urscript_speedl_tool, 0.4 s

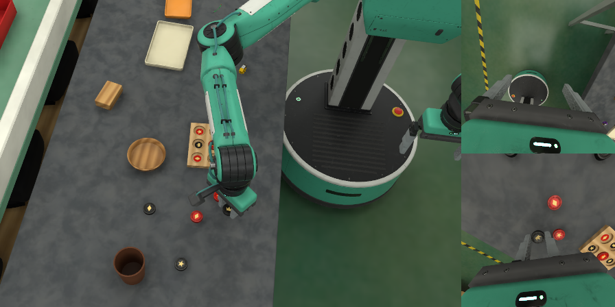R 70 1083 498, 0 100 0, -69 0 73, 29. L 501 916 572, 0 100 0, -99 0 10, 110. Camera 1129, 6 86 51, 100 -7 0

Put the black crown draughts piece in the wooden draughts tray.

speedl(in_tool([-0.082, 0.211, -0.050, 0.00, 0.01, 0.00]), a=5) # right
rq_move(206) # right
speedl(in_tool([0.000, 0.000, 0.000, 0.00, 0.00, 0.00]), a=5) # left
rq_move(0) # left
